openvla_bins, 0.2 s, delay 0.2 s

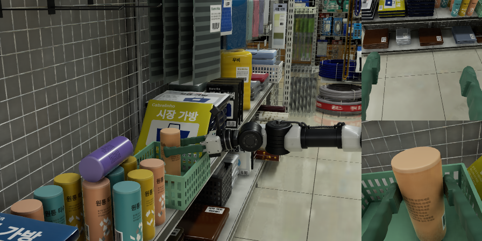R -27 85 1399, -95 15 27, 23 -26 94, 65. L 574 -28 243, -76 42 49, 49 -12 86, 124. Camera 571, -1 -96 -27

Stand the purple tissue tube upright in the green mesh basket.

128 128 128 128 128 128 159 128 128 128 128 128 128 255
